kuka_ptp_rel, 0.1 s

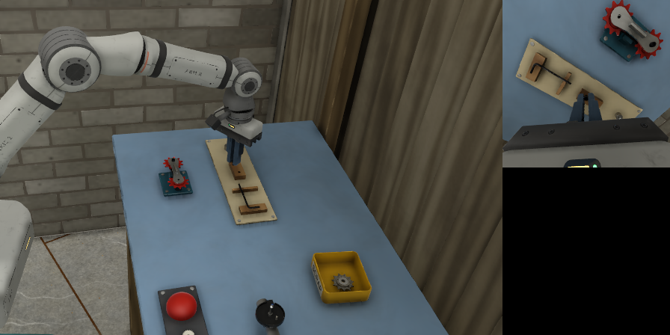R joints -22 37 73 0 70 -29, 649 236 70, 1 1 -100, -77 64 0, 7. Torso joints 358. Camera 529 -864 910, 12 78 -61, 99 -6 11

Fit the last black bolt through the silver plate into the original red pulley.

PTP_REL {A1 0.05, A2 -2.03, A3 2.87, A4 -0.09, A5 -0.97, A6 -11.71}
GRIP(0.0)
